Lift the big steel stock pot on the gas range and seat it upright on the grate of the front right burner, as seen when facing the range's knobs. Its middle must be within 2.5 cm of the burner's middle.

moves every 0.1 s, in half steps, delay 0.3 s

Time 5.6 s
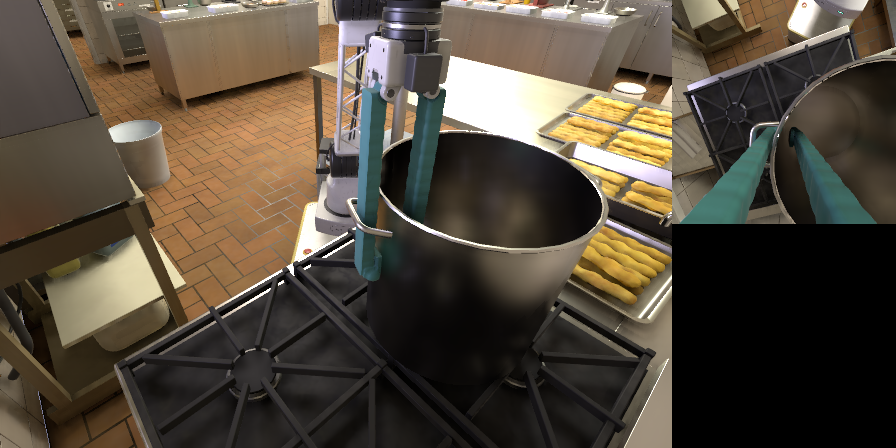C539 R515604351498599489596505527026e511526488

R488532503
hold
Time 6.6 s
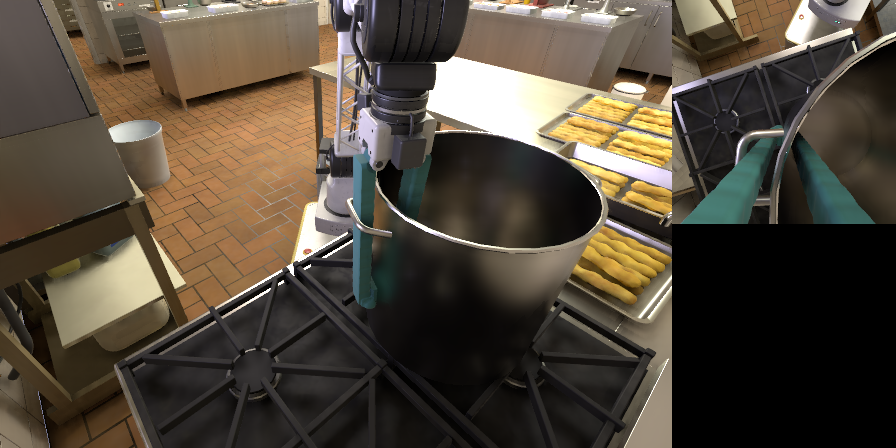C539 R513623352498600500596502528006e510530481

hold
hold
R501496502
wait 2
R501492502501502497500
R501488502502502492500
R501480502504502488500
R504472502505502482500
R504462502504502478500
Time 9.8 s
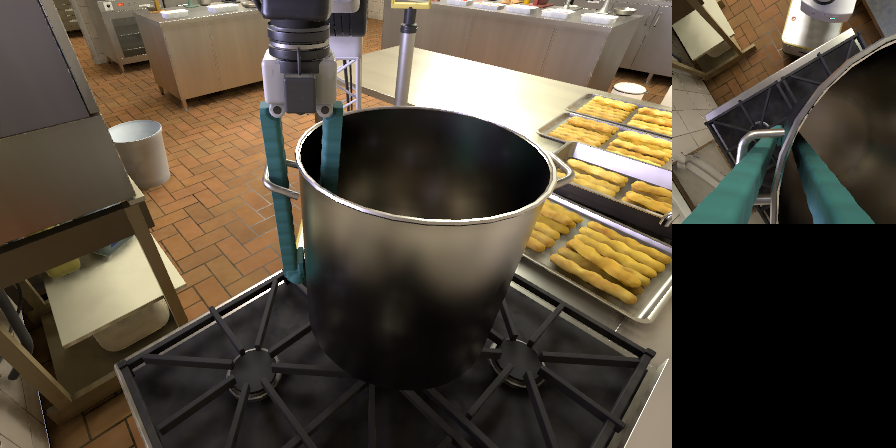C539 R482607351498600499600502506005e498532478

R393482499498524475500
R397486501499522467500
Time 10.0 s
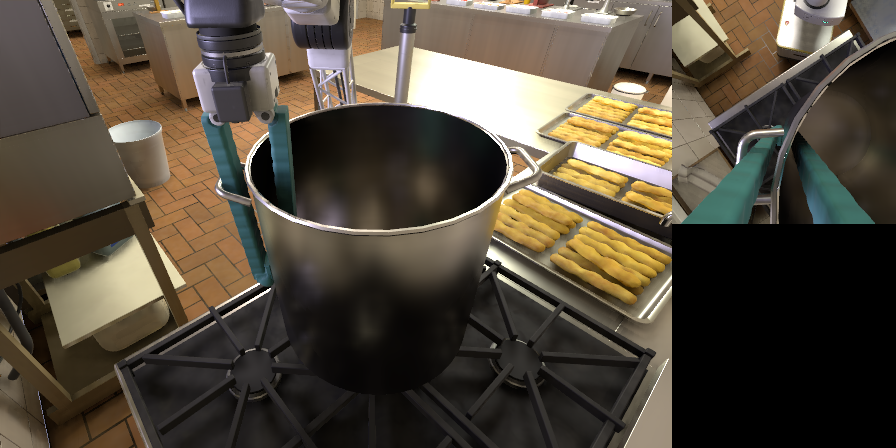C539 R469608350503600501600497498005e489537472

R394496496499520467500
R396498495495520474500
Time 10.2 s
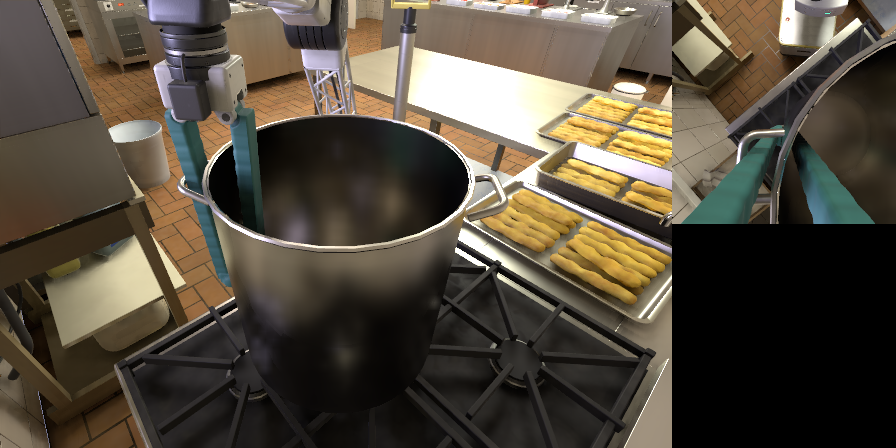C539 R457607349497600498599502488005e485538472

R410496498494520480500
R430496499492516474500
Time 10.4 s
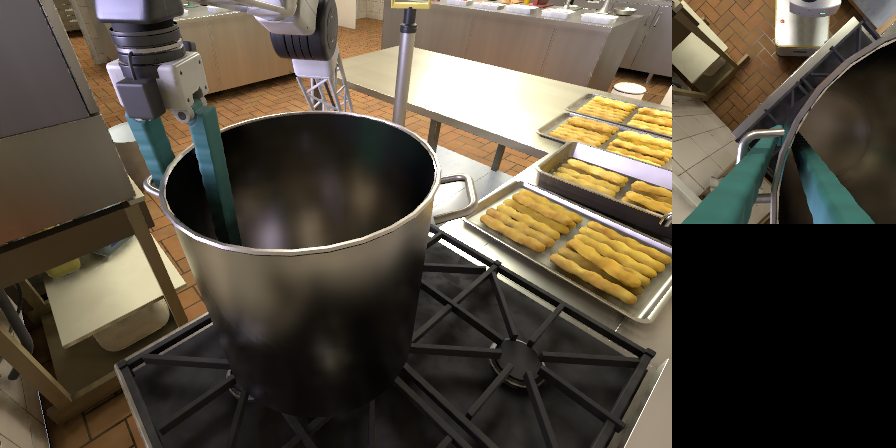C539 R447607349503600500598498482005e479542468

R445510501493510468500
R449522503494508473500
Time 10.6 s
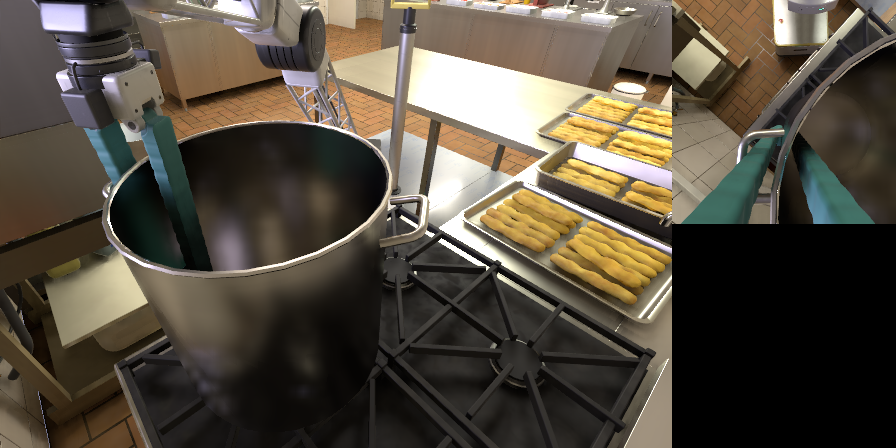C539 R434609348498600500597501474005e472546464

R469524501495506482500
R492522503496504486500
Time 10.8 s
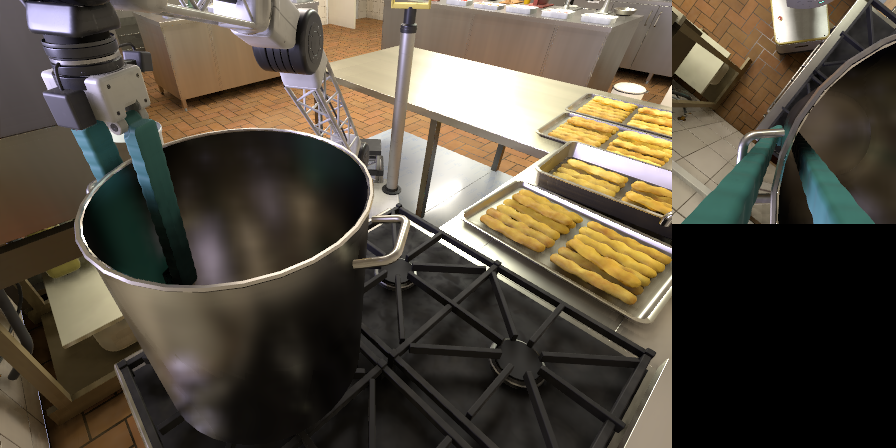C539 R429609347498600500595502469005e470547463

R503520505497502481500
R481520515496500479500
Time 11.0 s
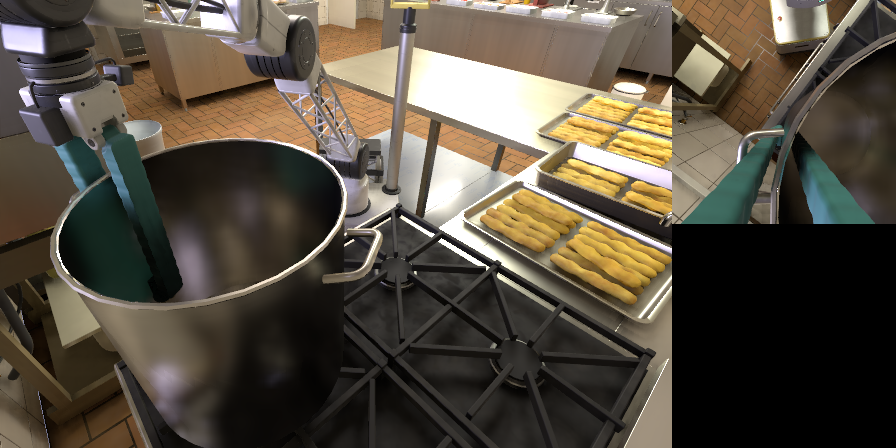C539 R423614347496600501594504467005e466550462

R483522507495500482500
R489506509497500492500
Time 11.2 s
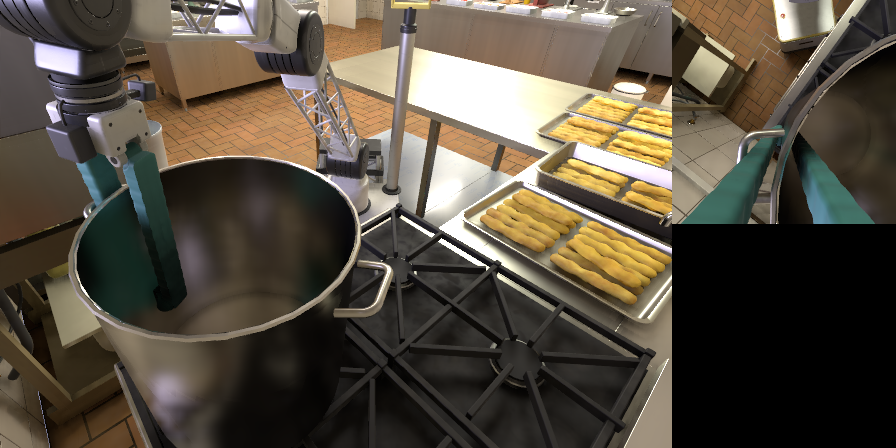C539 R426617346490599502593510466005e471548463

R496494505
R503492501501500497500
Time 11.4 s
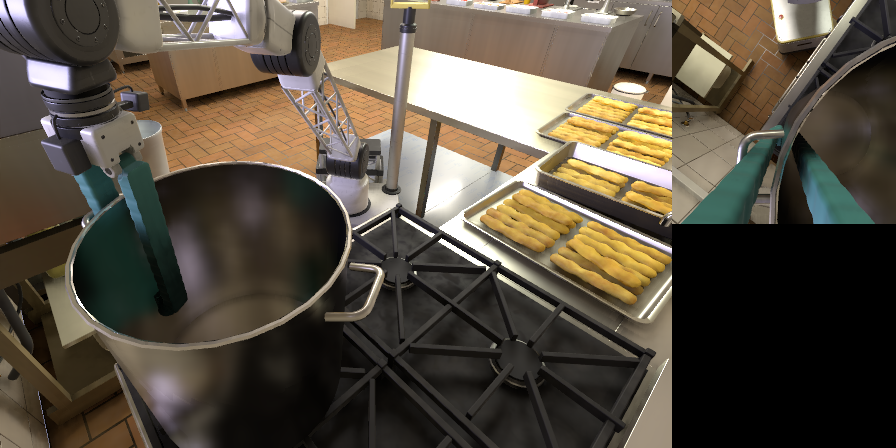C539 R424621347496600502594504465005e469548463

hold
R507490500
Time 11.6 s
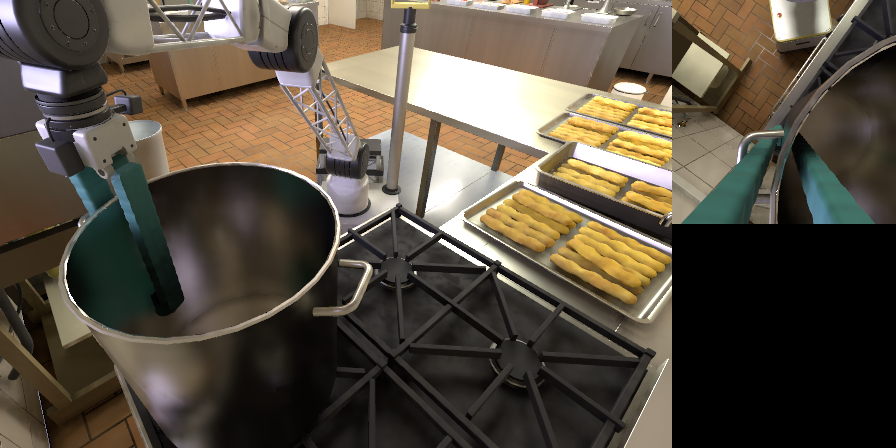C539 R422622348497600501594503465005e467547465

hold
R506510501499500498514
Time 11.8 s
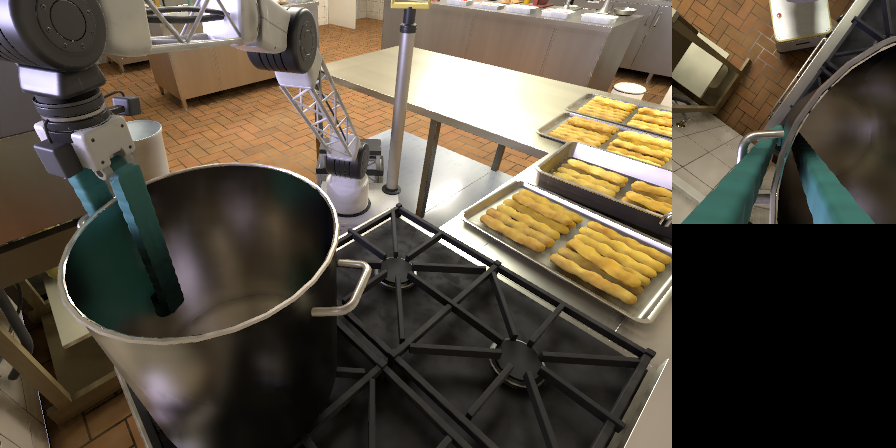C539 R422622348497600501594503465005e467547465

R503510501500500500507
hold
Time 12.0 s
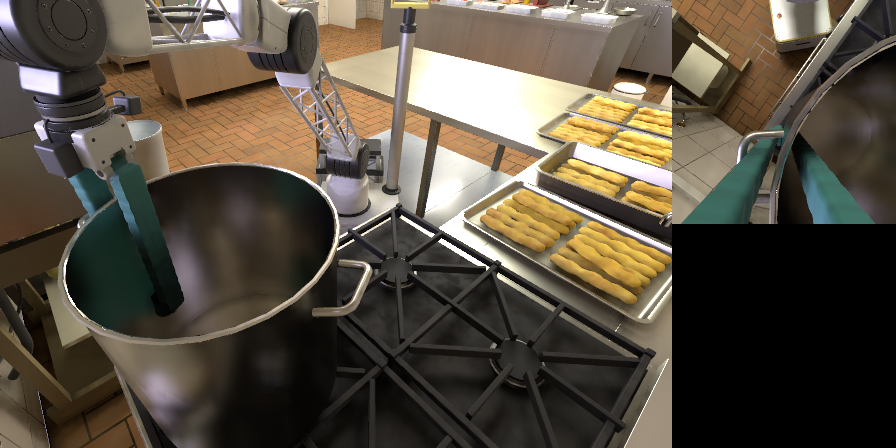C539 R422622348497600501594503465005e467547465

hold
hold
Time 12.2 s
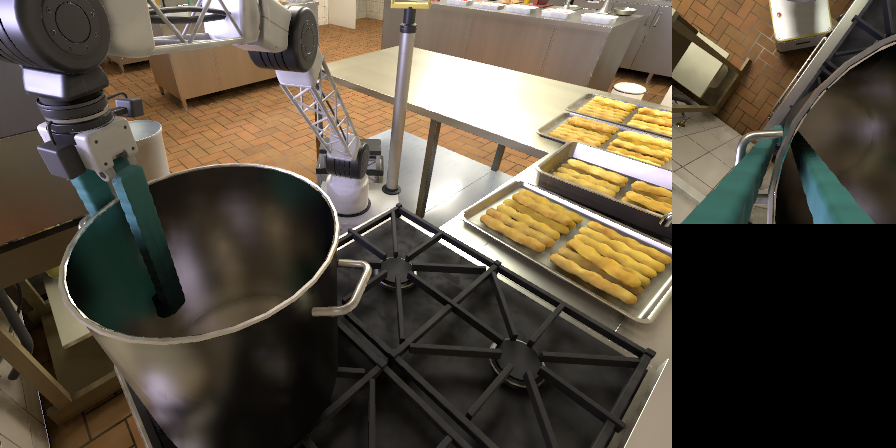C539 R422623348497600501594503465005e467547465

hold
R500486500500500500507
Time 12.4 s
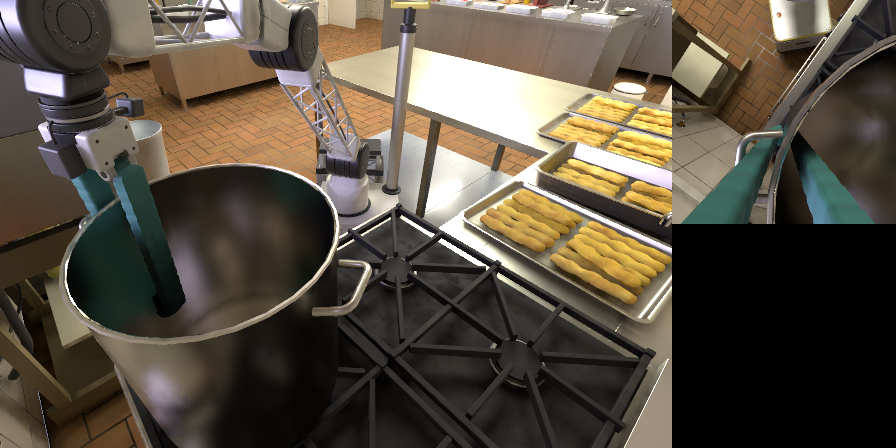C539 R423623348497600501594503465008e467546465

R501460494497500502500
R501434490493500504500
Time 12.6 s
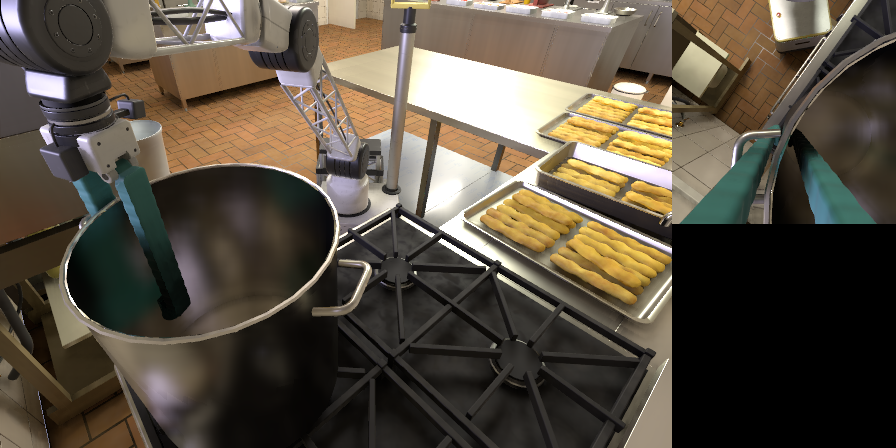C539 R423623347497600501594503465019e467547465

R503416491492500506500
R502406489488500508500
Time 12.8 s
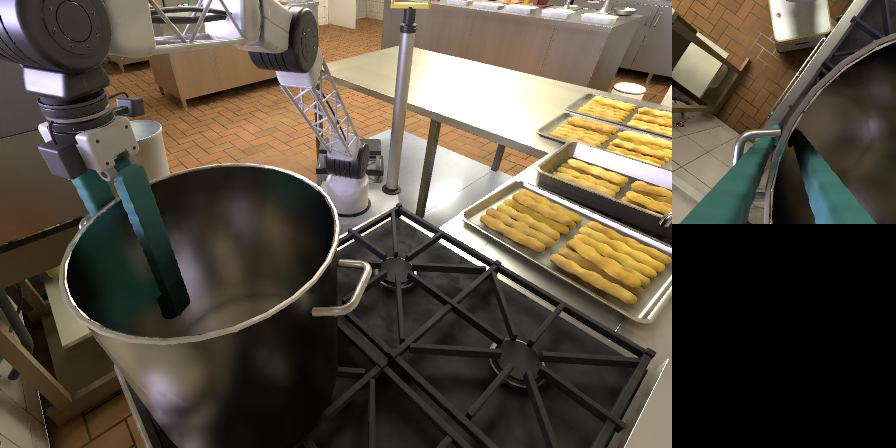C539 R423622347497600501594503465020e467547465

R502402492487498509500
R502400496482498509500
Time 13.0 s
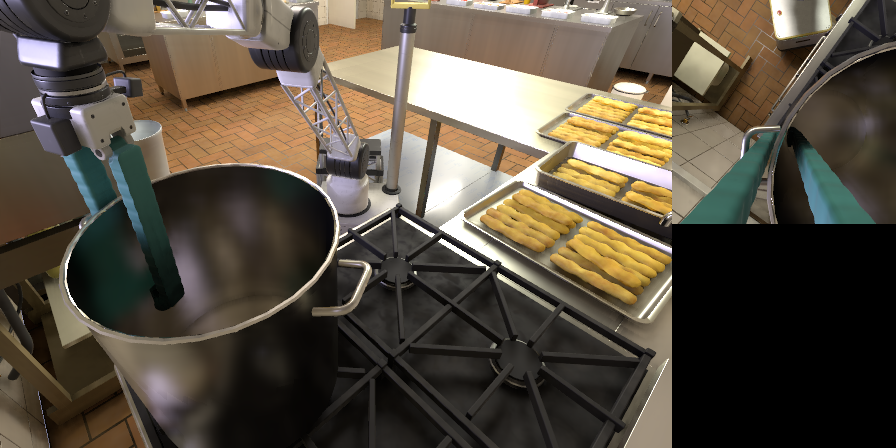C539 R423614346495600498594504465018e468547465

R503402501475498509500
R506400508472500509500
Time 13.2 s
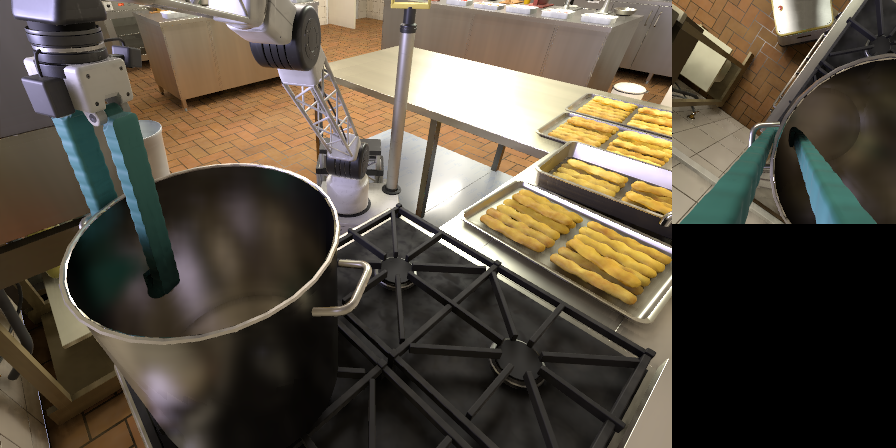C539 R423604345492599493594505465026e469546465

R507404514472500509500
R507416522477498508500
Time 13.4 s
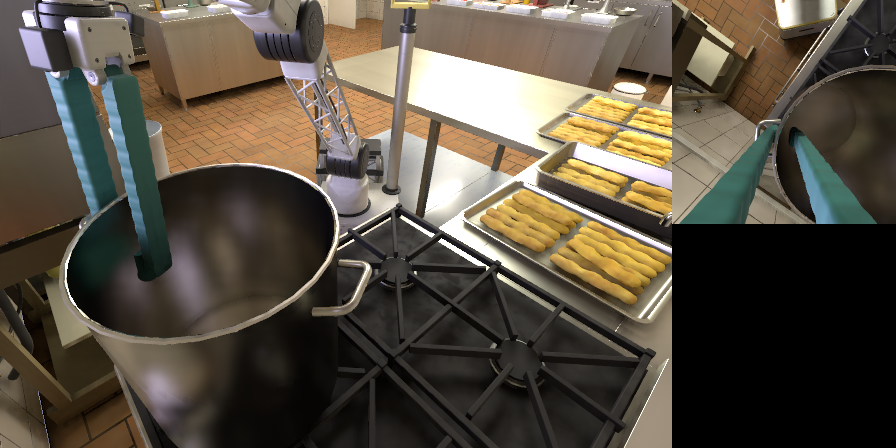C539 R423594345489599487594506466026e471543469

R502416532477498508500
R501424538478498507500
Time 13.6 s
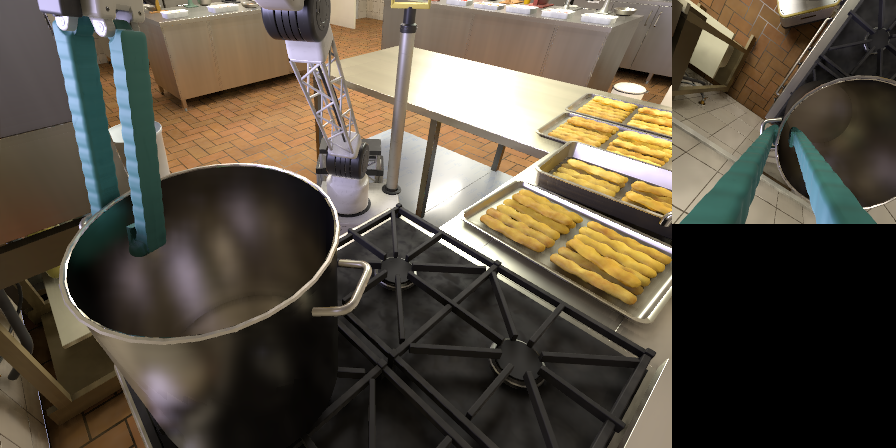C539 R424586346487597480594505465026e474535479

R507422543478500507500
R514424546481500508540
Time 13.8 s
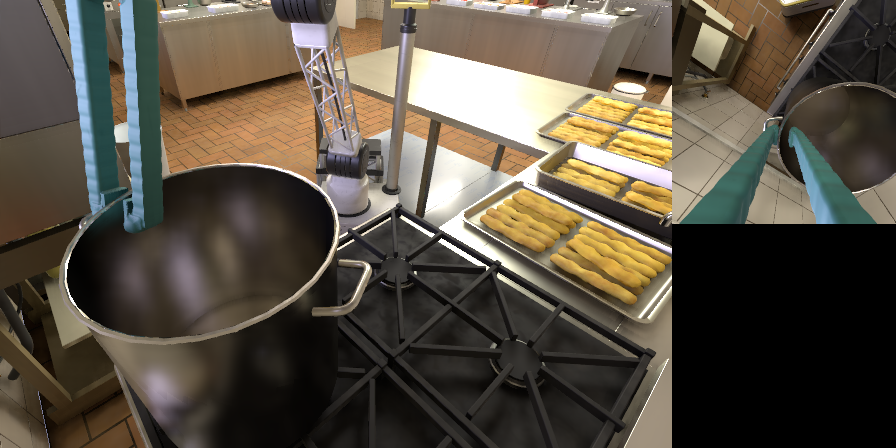C539 R425575348484594470594505466026e478528489

R517422547486500507540
R515430540492498503540
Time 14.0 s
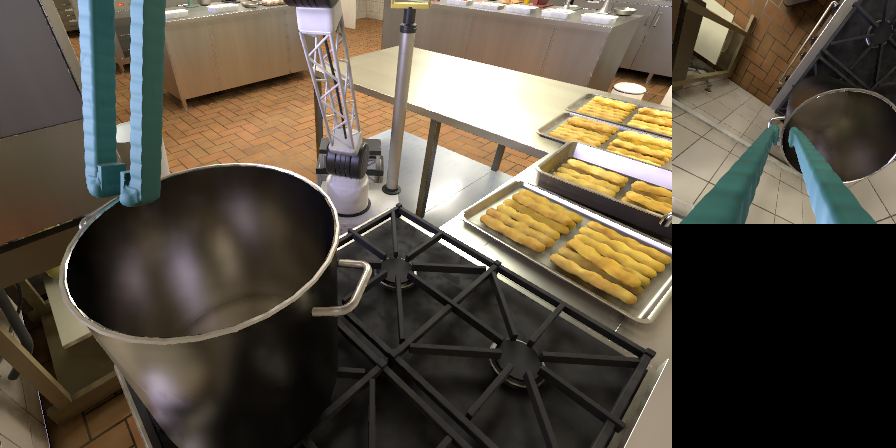C539 R425568352482591463594505466026e481521501

R512440533497500499540
R507458522500500500540
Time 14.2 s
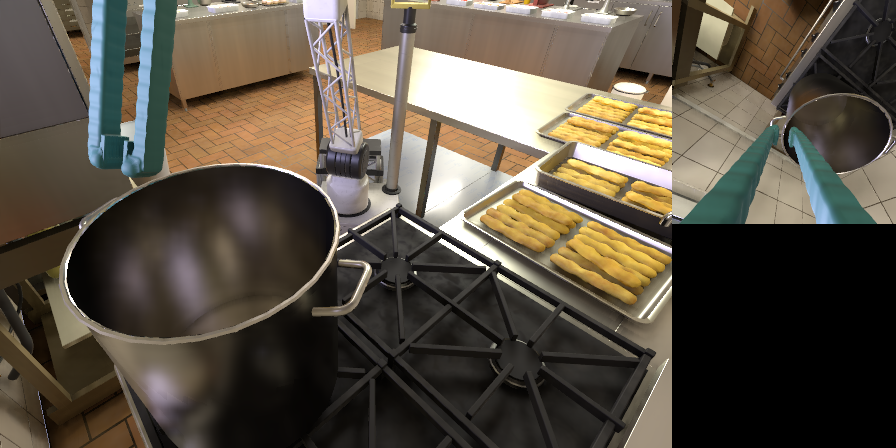C539 R426560357479588457594505465026e485516513

R505482511500500500540
hold
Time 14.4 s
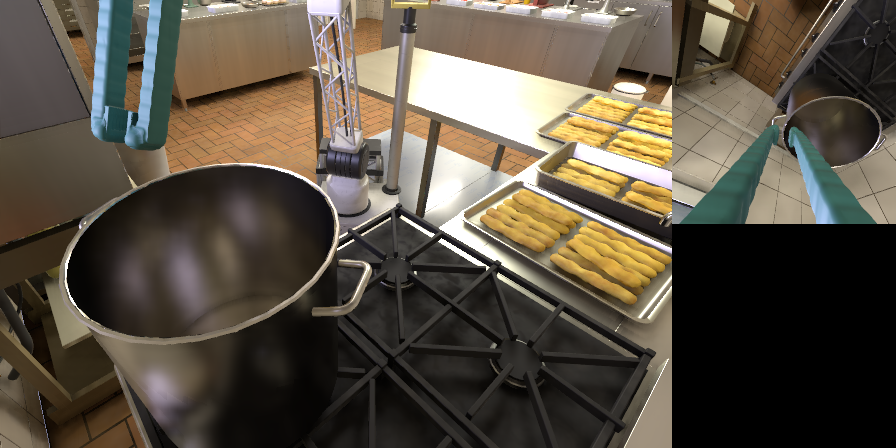C539 R428552361479587455594505466027e487513520

R500500500
hold
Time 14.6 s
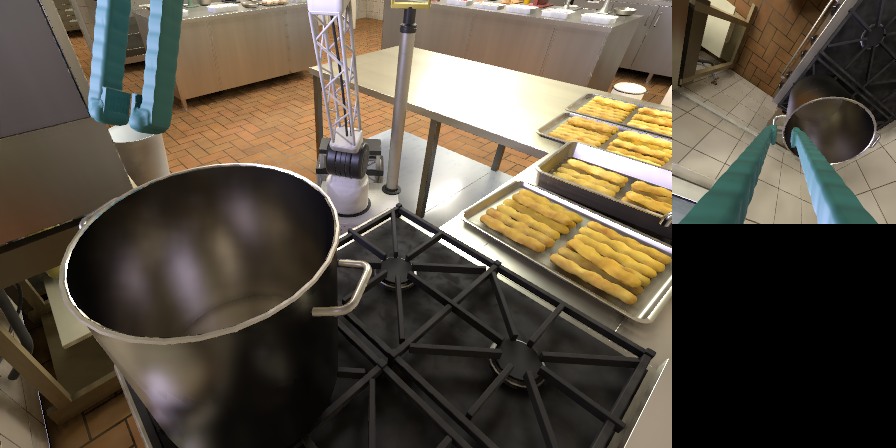C539 R429549363478587455594505465042e488512521

hold
hold
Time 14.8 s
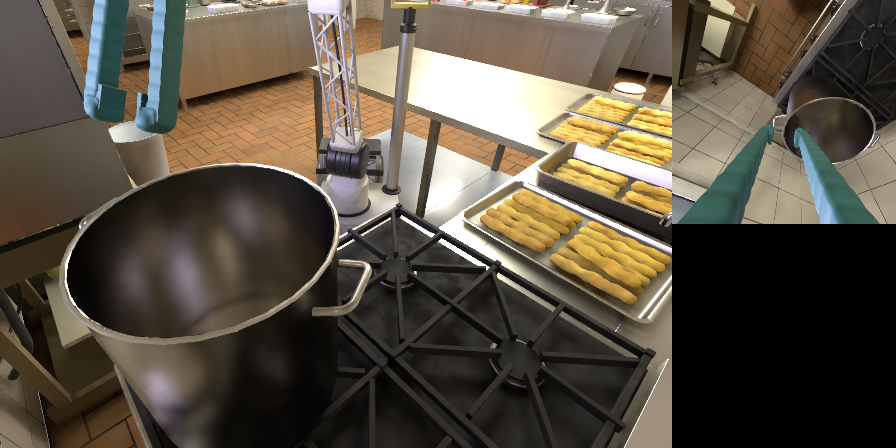C539 R429549363479587455594505465060e488512521

hold
hold
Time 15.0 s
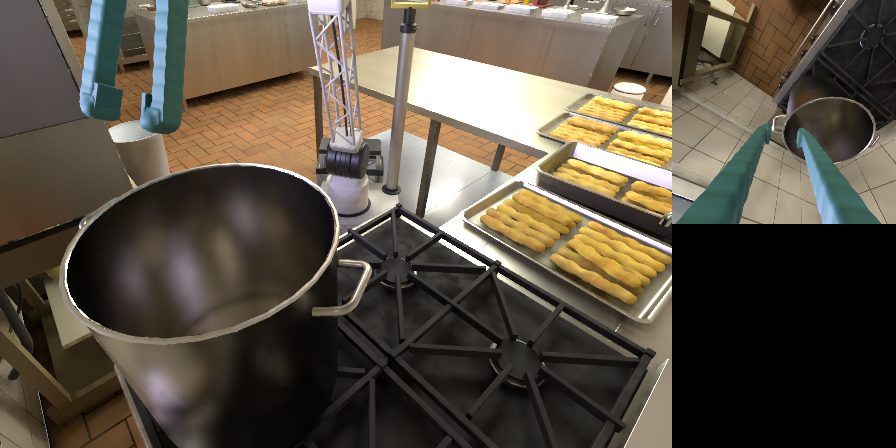C539 R429549363479587455594505465070e488512521

hold
R497502499
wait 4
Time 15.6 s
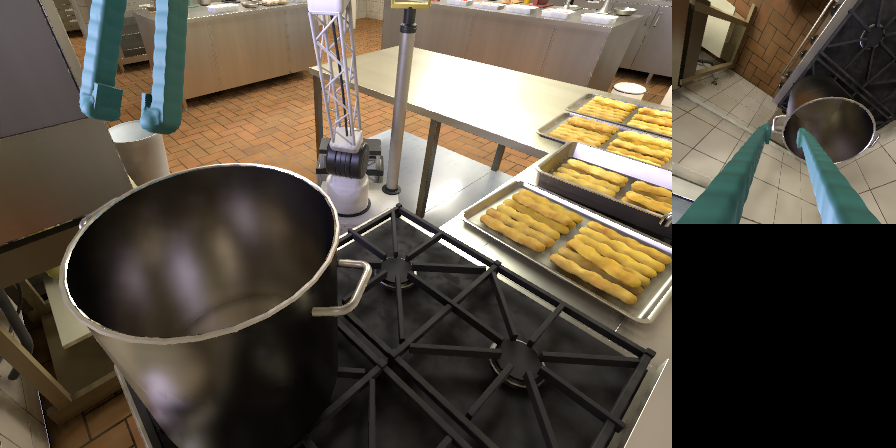C539 R429549363479587455594505465070e488512521

hold
hold
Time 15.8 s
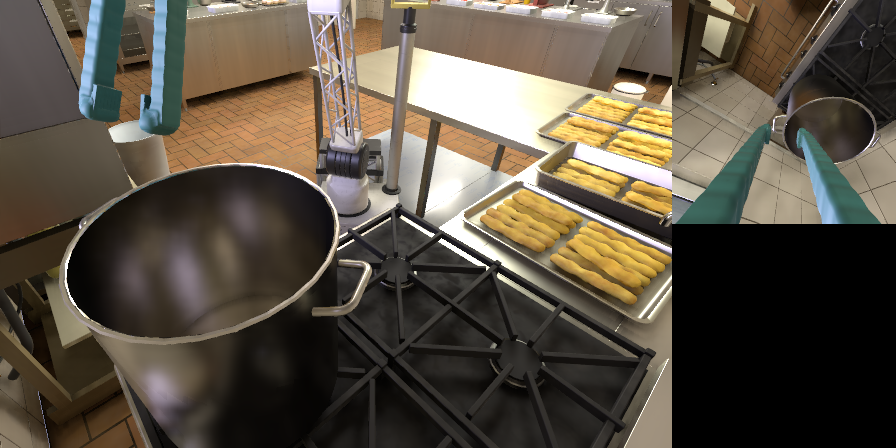C539 R428549363479587455594505465070e488512521

hold
hold
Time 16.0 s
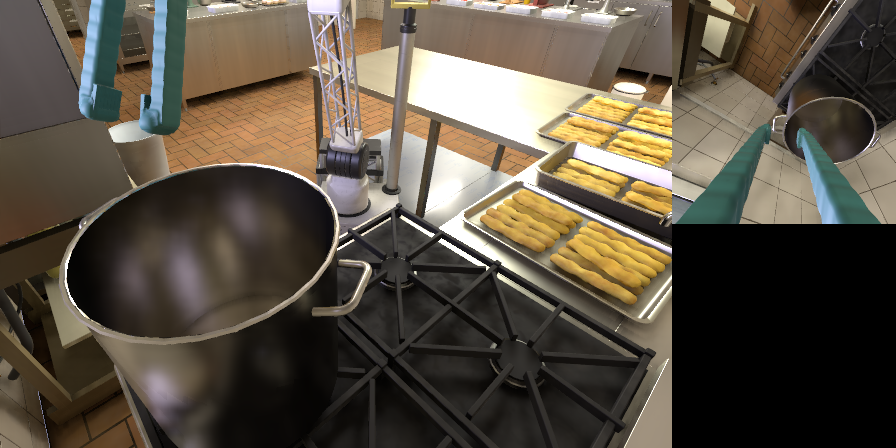C539 R428549363479587455594505465070e488512521

hold
hold
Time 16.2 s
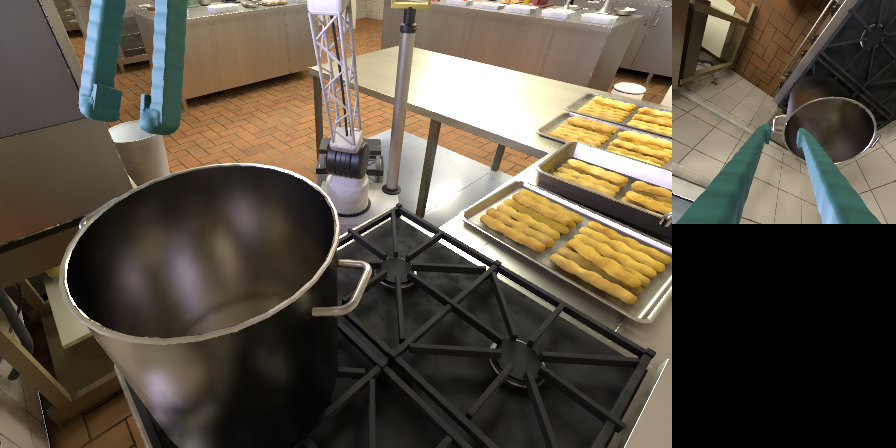C539 R428549363479587455594505465070e488512521

hold
hold
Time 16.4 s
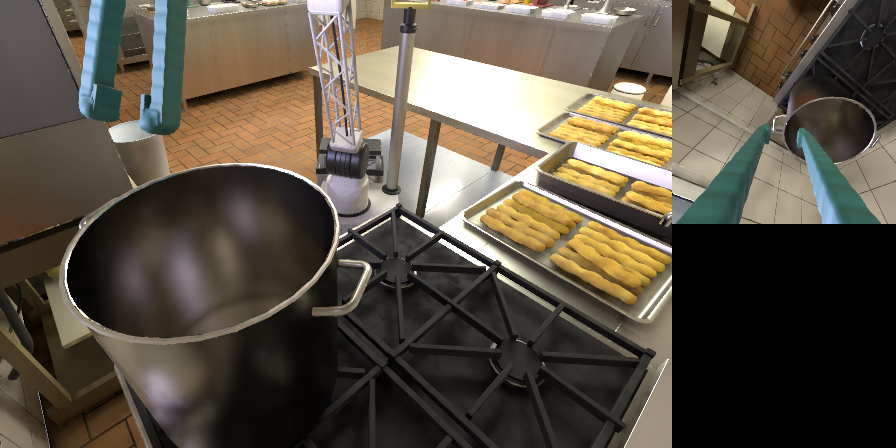C539 R428549363479587455594505465070e488512521

done
